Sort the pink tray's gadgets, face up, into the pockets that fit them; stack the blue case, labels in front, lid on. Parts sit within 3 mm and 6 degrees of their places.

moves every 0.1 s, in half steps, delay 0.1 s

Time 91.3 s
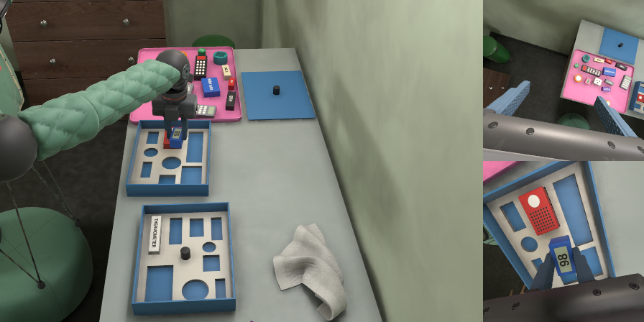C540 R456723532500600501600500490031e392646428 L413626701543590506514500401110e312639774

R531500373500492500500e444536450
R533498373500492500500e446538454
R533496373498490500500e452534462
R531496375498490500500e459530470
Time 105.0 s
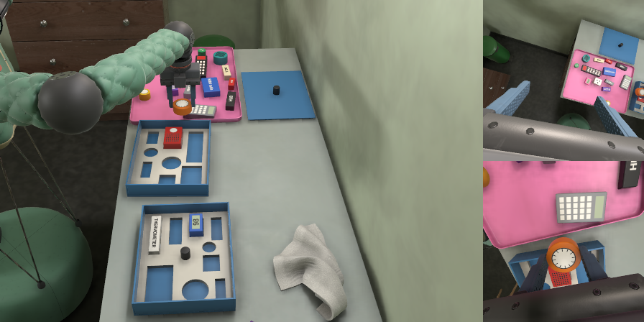C540 R456723570500600500600500507053e415642456 L413626702543590506514500401110e312639774

R515498371e440530412
R515498373e439530419
R515498371e435530423
R515498373e435530431
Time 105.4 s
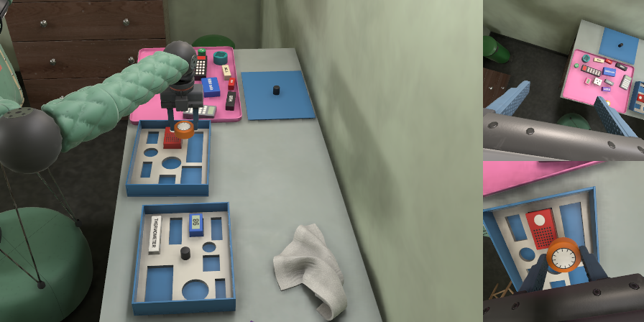C540 R459723542500600500600500507053e400648435 L413626701543590506514500401110e312639774

R515498373e435530437
R515498373e435532441
R515496375e440534448
R515496373e440530454
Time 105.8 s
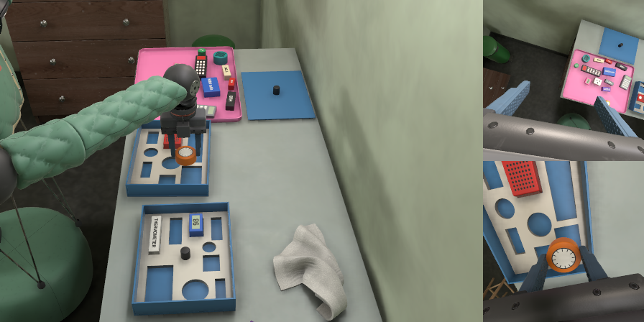C540 R463723514500600500600500507053e384655419 L413626701543590506514500401110e312639774

R515498375e444530460
R515498375e446530464
R515498377e455526472
R515496377e455524474
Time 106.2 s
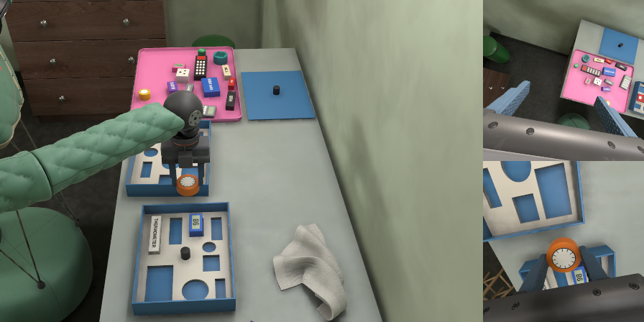C540 R466723486500600500600500507053e369662408 L413626701543590506514500401110e312639774

R515496373e459526478
R515496373e463522482
R515496377e473518487
R515496379e480514491
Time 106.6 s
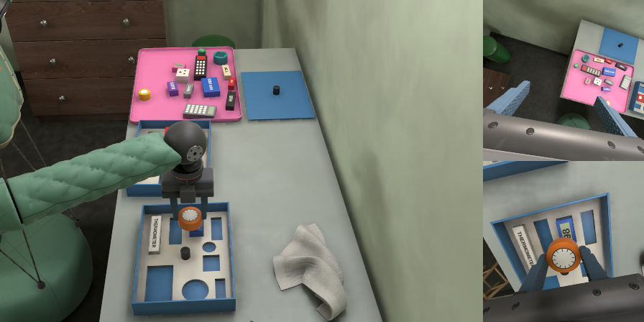C540 R470723458500600501600500507053e357668402 L414626701543590506514500401110e312639774

R513496381e482508493
R511496391
R510498409
R509502430
